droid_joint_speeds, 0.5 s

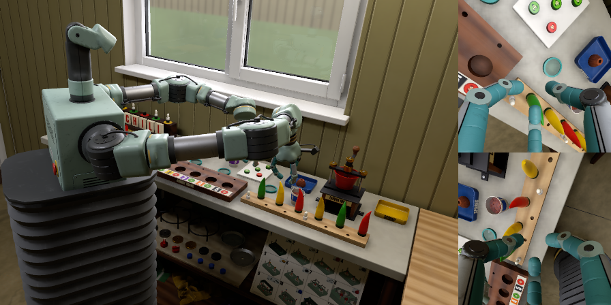R joints 103 32 -106 76 -108 83 4, 649 -198 197, 25 8 -97, -93 -27 -26, 34, tips 0 -25 146, 22 13 147, -21 12 146. L joints 94 7 -100 67 -129 94 50, 653 28 155, 31 8 -95, 91 26 32, 34, tips 0 25 147, 22 -12 146, -22 -12 146. Torso joints 385. Base. Camera -149 -1078 809, 48 77 -42, 86 -50 7

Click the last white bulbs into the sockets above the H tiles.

[0.00, 0.00, 0.00, 0.00, 0.00, 0.00, 0.00, 0.76, 0.000, 0.000, 0.000, 0.000, 0.000, 0.000, 0.000, 0.000, 0.000, 0.00, 0.01, 0.00, 0.01, 0.00, 0.00, 0.00, 0.76, 0.000, 0.000, 0.000, 0.000, 0.000, 0.000, 0.000, 0.000, 0.000, 0.000, 0.014, -0.012, 0.025]
